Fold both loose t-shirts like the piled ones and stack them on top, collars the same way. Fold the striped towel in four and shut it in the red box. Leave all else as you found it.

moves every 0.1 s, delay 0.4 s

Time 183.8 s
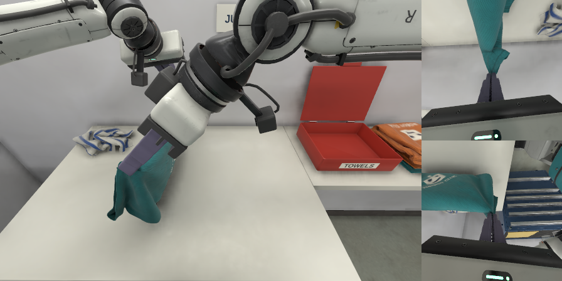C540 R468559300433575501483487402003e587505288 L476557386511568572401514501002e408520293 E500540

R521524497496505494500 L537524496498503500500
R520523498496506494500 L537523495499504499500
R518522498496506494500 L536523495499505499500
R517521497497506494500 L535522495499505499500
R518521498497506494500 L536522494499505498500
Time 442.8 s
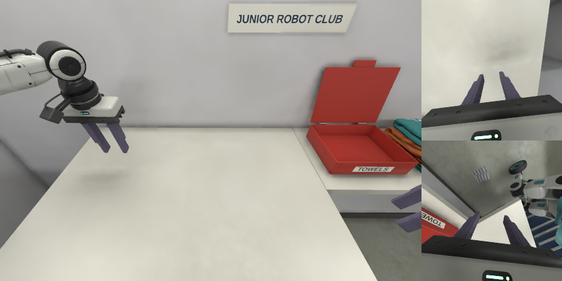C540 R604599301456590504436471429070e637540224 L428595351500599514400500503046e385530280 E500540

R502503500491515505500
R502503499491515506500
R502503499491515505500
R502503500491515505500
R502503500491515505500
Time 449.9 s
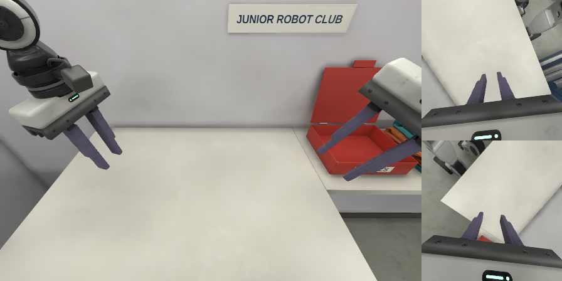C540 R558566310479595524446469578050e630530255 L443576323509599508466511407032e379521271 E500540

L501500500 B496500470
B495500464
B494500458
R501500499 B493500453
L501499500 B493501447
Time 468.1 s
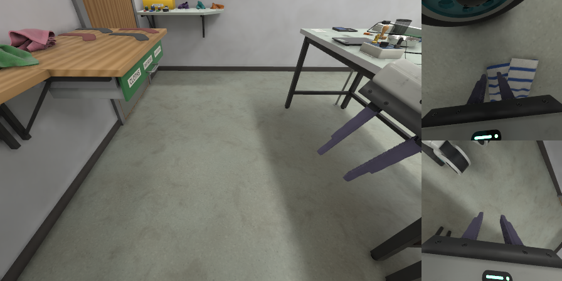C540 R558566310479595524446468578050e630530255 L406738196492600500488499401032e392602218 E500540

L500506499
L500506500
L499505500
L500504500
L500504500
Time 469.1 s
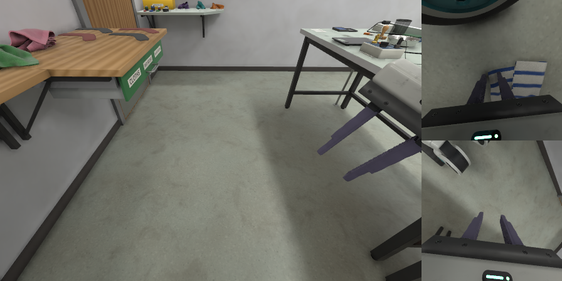C540 R558566310479595524446468578050e630530255 L407747197494600497485496401032e401607217 E500540

hold
L500502500
hold
hold
L501502500500500500497
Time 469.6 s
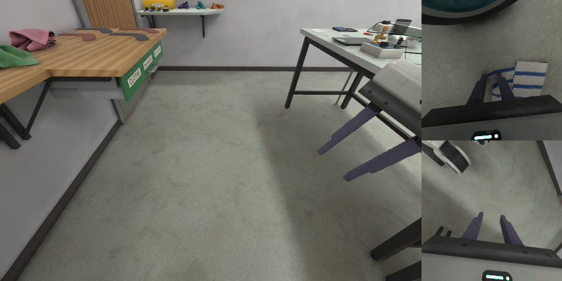C540 R558566310479595524446468578050e630530255 L407747196494600497485496401032e402608216 E500540

hold
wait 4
L500502500500500500497
L501502501500500500497
hold
L501502502501500500497
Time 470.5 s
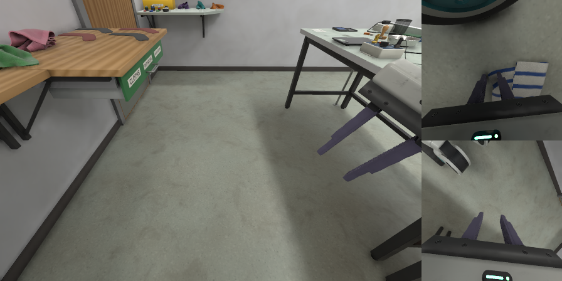C540 R558566310479595524446468578050e630530255 L407748196494600497485496401029e402608216 E500540

hold
L501502502500500500497
hold
L501502503501500500497
hold
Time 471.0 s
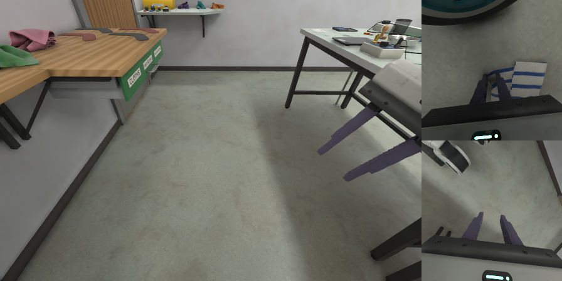C540 R558566310479595524446468578050e629530255 L407748196494600497485496401023e402608216 E500540

L501502503501500500497
hold
L501502504501500500497
hold
L501502504501499500497
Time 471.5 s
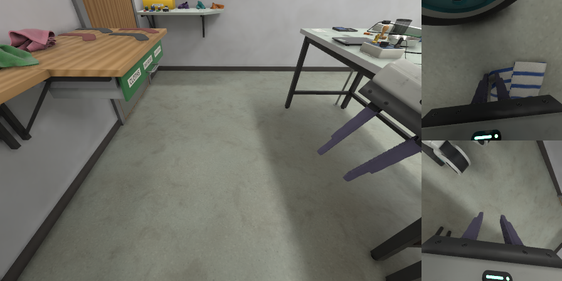C540 R558566310479595524446468578050e630530255 L407747195494600496485495401017e402608216 E500540

hold
L501502504501500500497
hold
L501502504502500500497
hold
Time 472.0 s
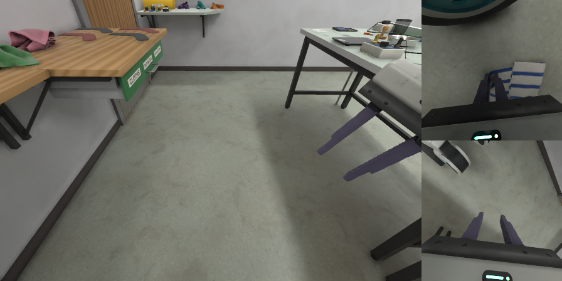C540 R558566310479595524446468578050e630530255 L407747195494600496486495401014e402608216 E500540

hold
hold
L501502504501500500497
hold
hold
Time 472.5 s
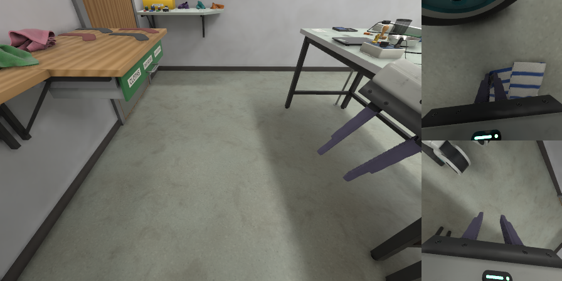C540 R558566310479595524446468578050e630530255 L407747195494600496485496401011e402608216 E500540

hold
L500502504501500500495
hold
L500502503
hold
hold
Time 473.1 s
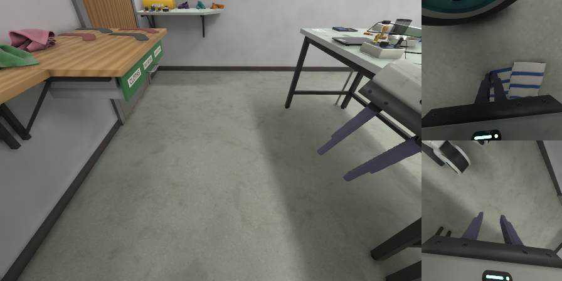C540 R558566310479595524446468578050e629530255 L407747195494600496485496401008e402608216 E500540

L501497503
L501493504
L500490502
L499488501
L501484502
L502480503501500500500e480487509
L502478504502500500500e480486508
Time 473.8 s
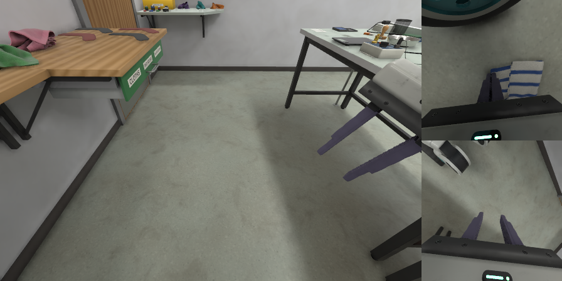C540 R558566310479595524446468578050e630530255 L407745196494600497485496401003e399607217 E500540

L502479504
L501487502
hold
hold
hold
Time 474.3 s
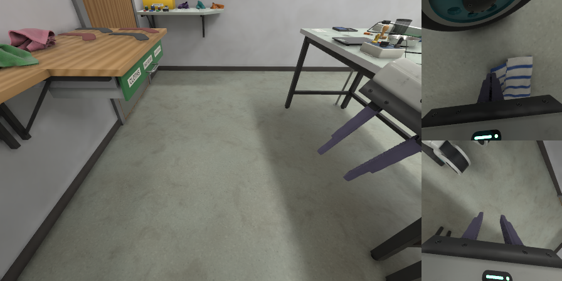C540 R558566310479595524446468578050e630530255 L408735198494600499485498401003e390600221 E500540

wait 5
L502496510501500500500
L503492521502500500500
L503491525
L503491525501500500500
L503491525502500500500
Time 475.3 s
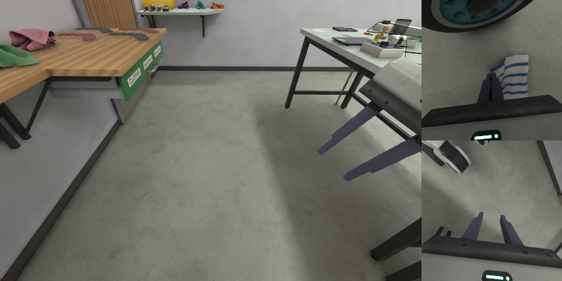C540 R558566310479595524446468578050e630530255 L408733198494600499485498401003e387598221 E500540

L503492524
L504496525502500500500
L503499525
L503501524501500499500e502499514
L504501525502500499500e502500514
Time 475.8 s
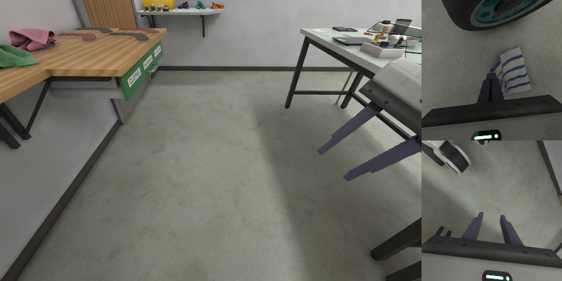C540 R558566310479595524446468578050e630530255 L410727212494600502485501401003e382594228 E500540

L504501525e502501511
L504501524501500500500
L504501525
L504501525502500500500
L504501525
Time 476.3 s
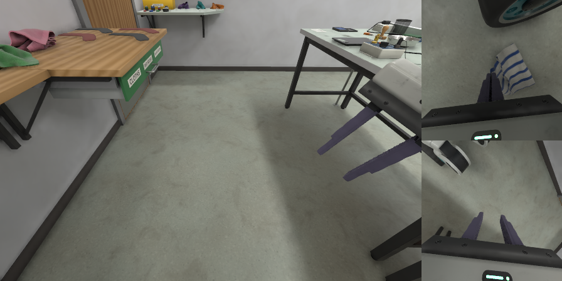C540 R558566310479595524446469578050e630530255 L412727226495600505485504401003e383593235 E500540

L504502525501500501500
L504503524501500501500
L505505523502500500500
L505506522
L504505521
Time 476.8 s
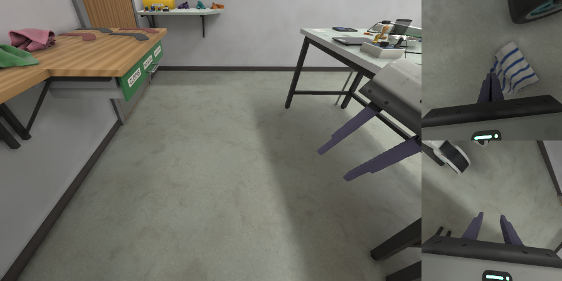C540 R558566310479595524446468578050e630530255 L414728238495600507485507401003e384593239 E500540

L503503513501501500500
hold
L501500500500500500500
hold
hold
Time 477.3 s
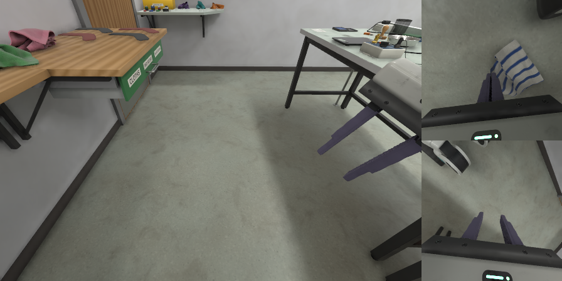C540 R558566310479595524446468578050e630530255 L417730251495599509485508401003e388595245 E500540

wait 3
R500498500 L500497500
R500494500e500493500 L500493500e500493503
R500489500e500488500 L499489500e502488503
R500485500e500484500 L499485501e502484501
R500481500e500481500 L500481500e500481500
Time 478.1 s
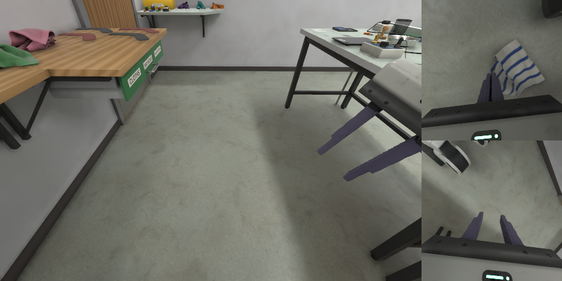C540 R558566310479595524446468578050e630530255 L417730252495599510485509402003e388596245 E500540

R500477500e500479501 L501478500e498479500
R500475500e499479501 L500475500e496477500
R500478500e500480501 L499478500e498479500
R500481500e500480500 L499481500e500481500
R500481500e500481500 L501481500e500481500
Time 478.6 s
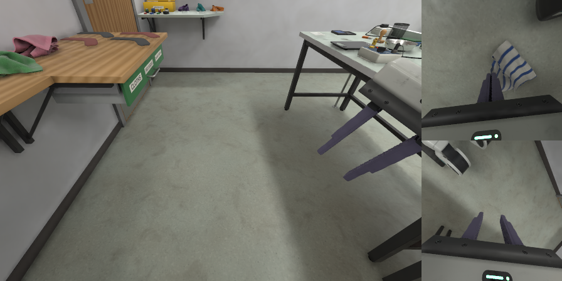C540 R558565310479595524446468578050e629528255 L417730252495599510485509402003e388594246 E500540

R500480500e500481500 L501480500e500480500
R500480500e500480500 L500479500e500479500
R500481500e500479500 L500481500e501480500
R500480500e500480500 L500480500e500480500
R500480500e500480500 L500480500e500480500
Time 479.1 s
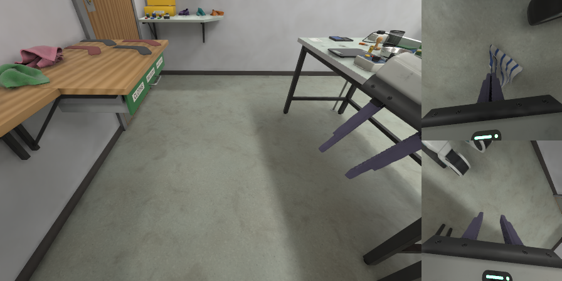C540 R558564310479595524446468578050e629528255 L417729252495599510485509402003e387593246 E500540

R500480500e500480500 L499479500e500479500
R500479500e500479500 L500479500e500479500
R500480500e500479500 L500480500e500480500
R500481500e500480500 L500482500e501481500
R500480500e500480500 L500481500e500481500
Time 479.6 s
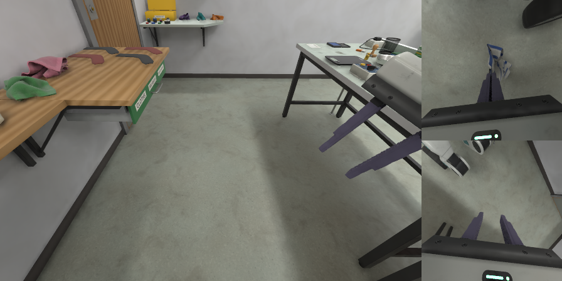C540 R558564310479595524446469578050e629528255 L417729252494599510485509402003e387593246 E500540

R500481500e500481500 L500481500e500481499
R500481500e500481500 L500480500e500480500
R500481500e500480500 L500480500e500480500
R500479500e500480500 L500479501e500480500
R500479500e500479500 L500479500e500479500
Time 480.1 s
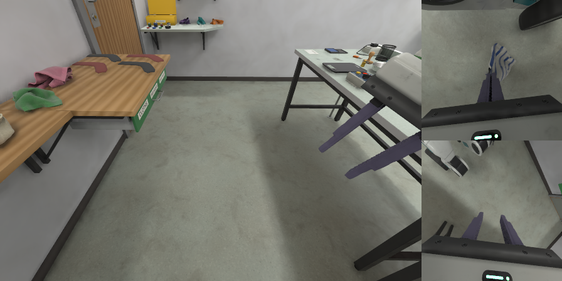C540 R558564310479595524446469578050e629528255 L417729252495599510485509402003e387593246 E500540

R500480500e500479500 L500480500e501480500
R500480500e500479500 L500480500e500480500
R500481500e500480500 L500481500e500481500
R500481500e500481500 L500482500e501481500
R500484500e501482499 L500484500e503483500
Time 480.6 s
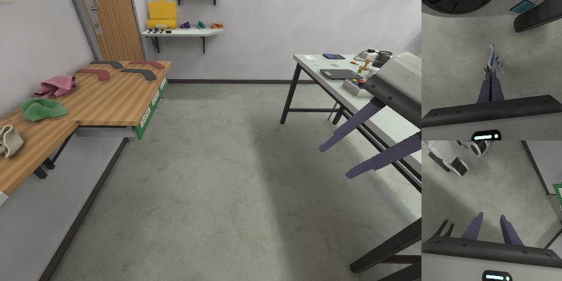C540 R558564310479595524446469578050e629529255 L417729252494599510485509402003e387594246 E500540

R500488500e501484499 L500488500e504486500
R500493500e500490499 L500492500e502491500
R500497500
hold
hold
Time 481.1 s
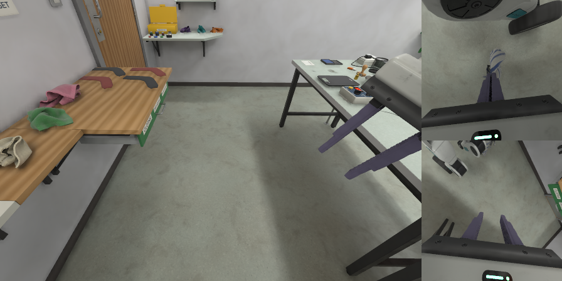C540 R558565310479595524446468578050e630529255 L417730252495599510485509402003e388595246 E500540

hold
hold
hold
hold
hold
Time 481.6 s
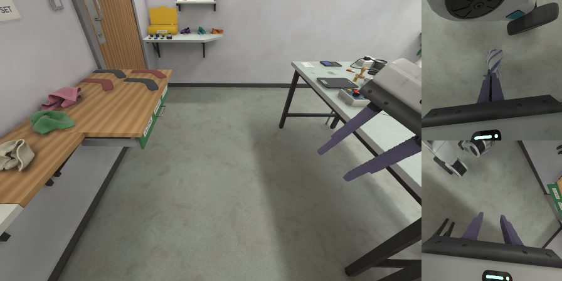C540 R558566310479595524446468578050e630530255 L417730252495599510485509402003e389595246 E500540

hold
hold
hold
hold
hold
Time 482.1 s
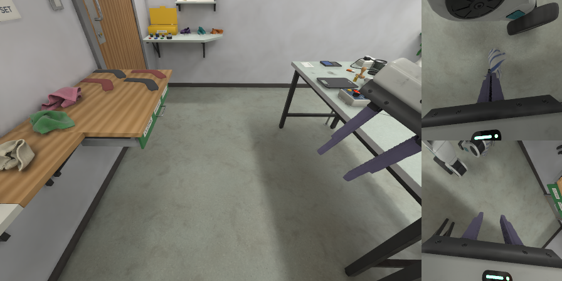C540 R558566310479595524446468578050e630530255 L417730252495599510485509402003e389595246 E500540

hold
hold
hold
hold
hold
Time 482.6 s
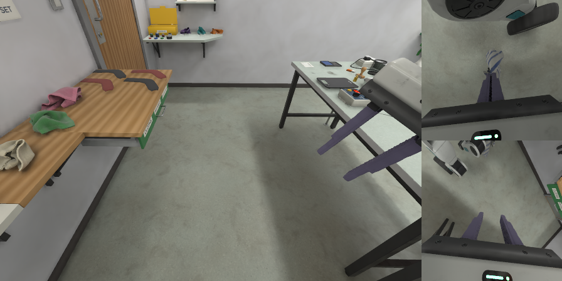C540 R558566310479595524446468578050e630530255 L417730252495599510485509402003e389595246 E500540

hold
hold
hold
hold
hold
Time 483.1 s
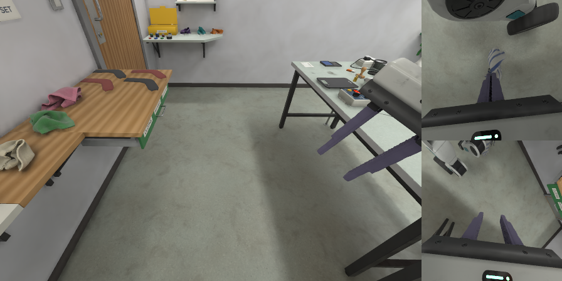C540 R558566310479595524446468578050e630530255 L417730252495599510485509402003e388595246 E500540

hold
hold
hold
hold
hold
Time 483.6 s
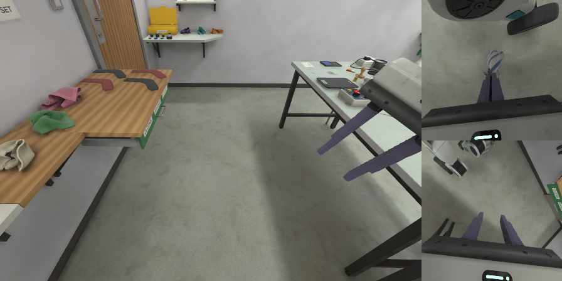C540 R558566310479595524446468578050e630530255 L417730252495599510485509402003e388595246 E500540

hold
hold
hold
hold
hold
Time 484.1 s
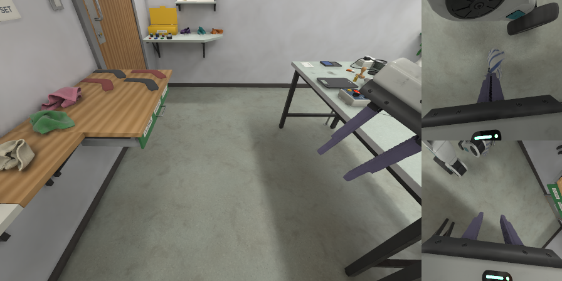C540 R558566310479595524446468578050e630530255 L417730252495599510485509402003e388595246 E500540

hold
hold
hold
hold
hold
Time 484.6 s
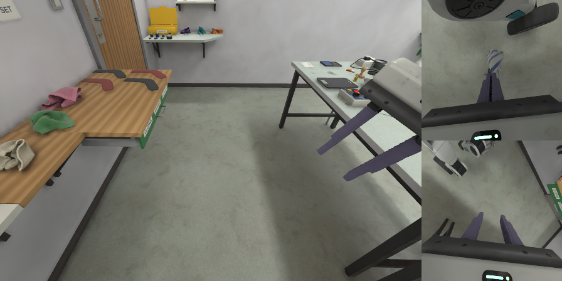C540 R558566310479595524446468578050e630530255 L417730252495599510485509402003e388595246 E500540

hold
hold
hold
hold
hold
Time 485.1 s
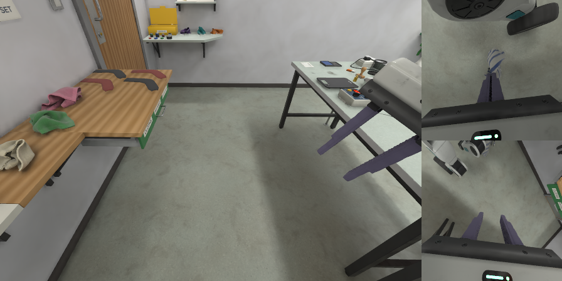C540 R558566310479595524446468578050e630530255 L417730252495599510485509402003e388595246 E500540

hold
hold
hold
hold
hold
hold
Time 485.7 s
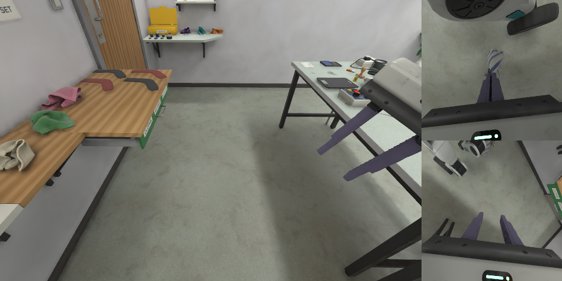C540 R558566310479595524446468578050e630530255 L417730252495599510485509402003e388595246 E500540

hold
hold
hold
hold
hold
hold
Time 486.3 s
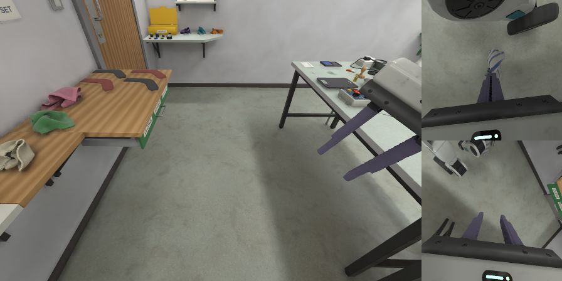C540 R558566310479595524446468578050e630530255 L417730252495599510485509402003e388595246 E500540

hold
L503493515502498499500
L506487531503495498500
L507485538503494498500
L507485537504495498500
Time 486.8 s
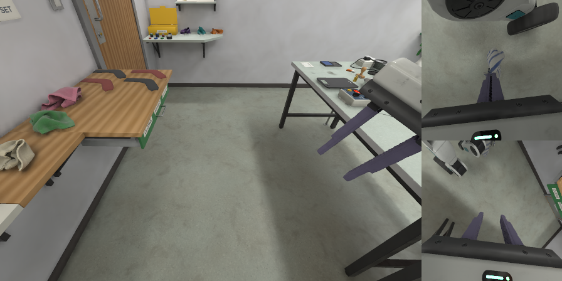C540 R558566310479595524446468578050e630530255 L417730252495599510485509402003e388595246 E500540

L507485536504495497500
L507485536504495497500
L507484537504494498500
L507483535504494498500e499491512
L506477530503493497500
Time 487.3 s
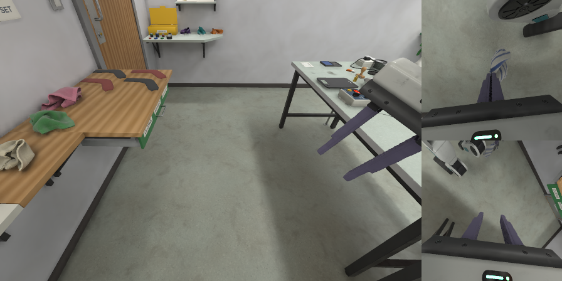C540 R558566310479595524446468578050e630530255 L420723269497599515494515401003e387592250 E500540

L505469525501490497500
L505466523500489498500
L505465523501489498500
L505465522501489497500
L505466522500489497500
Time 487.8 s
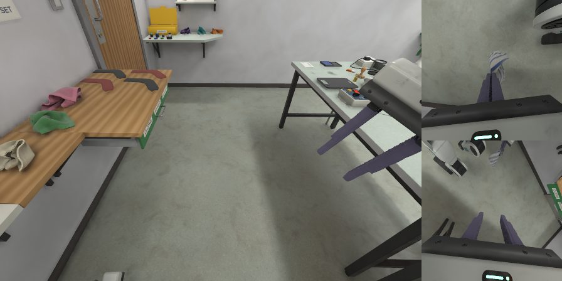C540 R558566310479595524446469578050e630530255 L424710289500598521510521403003e383584257 E500540

L505466523500489498500
L505466523501489498500
L505466522501489497500e496485507
L505465521500489497500
L505462518500488497500
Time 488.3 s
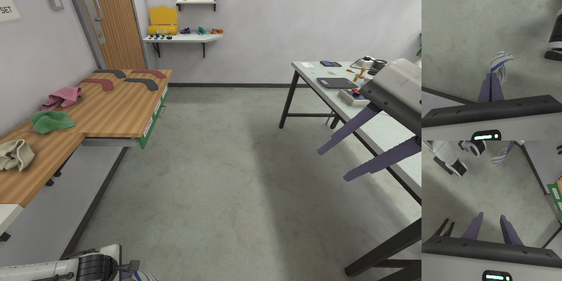C540 R558566310479595524446469578050e630530255 L427693300500598522529521407003e379577258 E500540

L506460514500486497500
L507460512500485497500
L508460511500486497500
L507459511500486497500
L507459512500485497500
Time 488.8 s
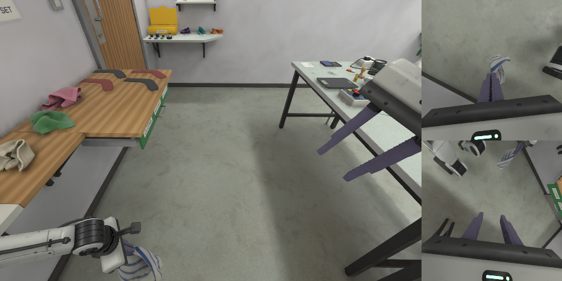C540 R558566310479595524446469578050e630530255 L430673311500597523550520416003e376569261 E500540

L507460512500485497500
L507460511500486496500e501487508
L507459511500486496500
L507459512500485497500
L508460512500485497500
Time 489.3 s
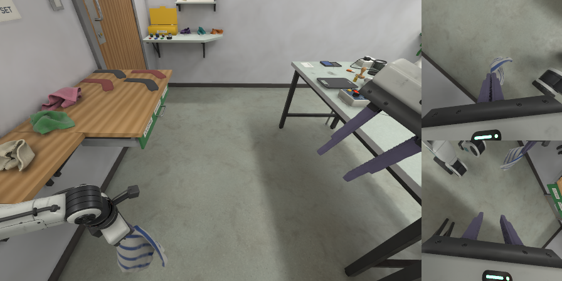C540 R558566310479595524446469578050e630530255 L434647318499597523575516436003e375562263 E500540

L508460511500485496500
L508462507500486495500
L509464503501486494500
L509465502501485494500
L509465502501484494500e502489506
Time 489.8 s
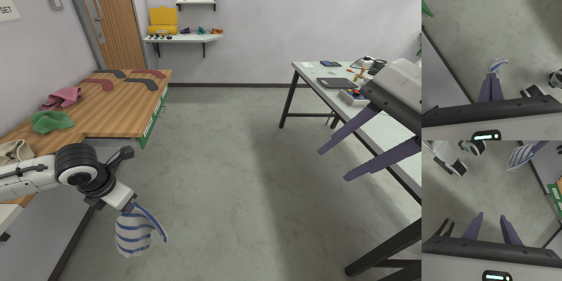C540 R558566310479595524446469578050e630530255 L438627324499597523590511457003e375557267 E500540

L510465502502485494500e502487506
L510465502502485494500
L510465502501485493500
L510465502501485493500
L509465502501485494500
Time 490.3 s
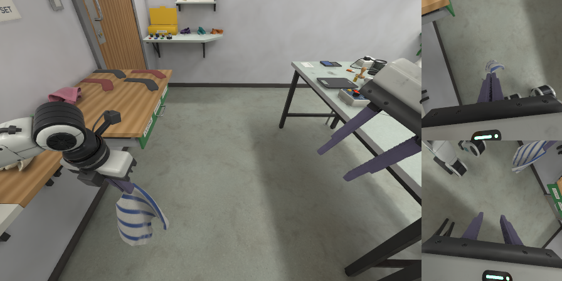C540 R558566310479595524446469578050e630530255 L443606326503597525599500485003e377551270 E500540

L509465502501485494500
L510466502501485494500
L510466502502485494500
L510465503502485493500
L510465502501485493500e508482508
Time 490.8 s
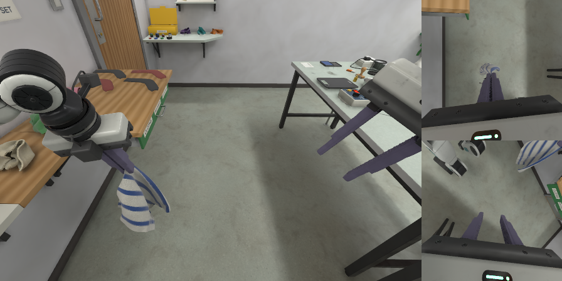C540 R558566310479595524446469578050e630530255 L448587327507595529598488514003e379545274 E500540

L510466501501485492500
L511466499501484491500e506480504
L511466498500484490500e505478502
L511466499500485490500e506479502
L511467499500485490500e506479501
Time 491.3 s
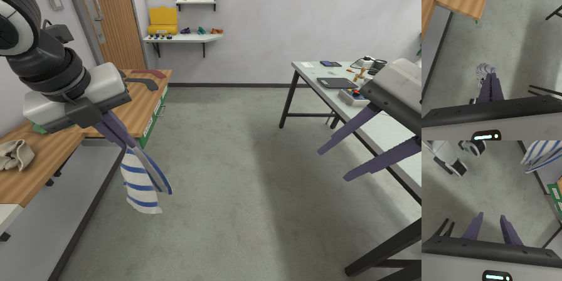C540 R558566310479595524446469578050e630530255 L455565328511593535586474544003e384536280 E500540

L511467499500485490500e505475498
L512467499501485490500e506477499
L512467499501484490500e509480501
L511467499500484490500
L511466499500485490500e509478498
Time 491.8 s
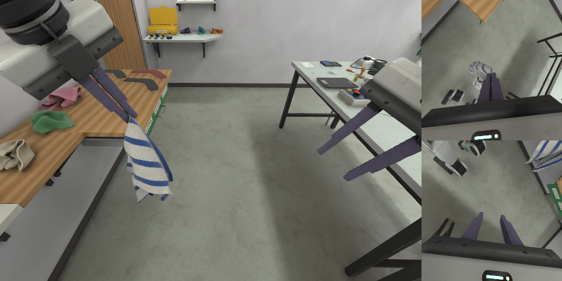C540 R558566310479595524446469578050e630530255 L460548327516591539565461565003e387526281 E500540

L511466499501485490500e508474494
L511466499501485490500e509476495
L511467498500485490500e511477496
L511469499500486491500e509476492
L507481499501491494500e506483493
